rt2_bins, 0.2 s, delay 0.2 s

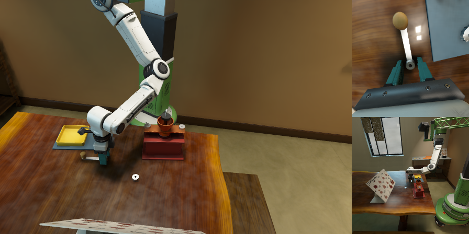R 649 223 17, 0 0 -100, -87 -49 0, 38. Base. Camera 1128 752 800, -72 -33 -61, -49 87 11

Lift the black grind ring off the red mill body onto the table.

0 123 131 155 130 127 119 143 128 128 128
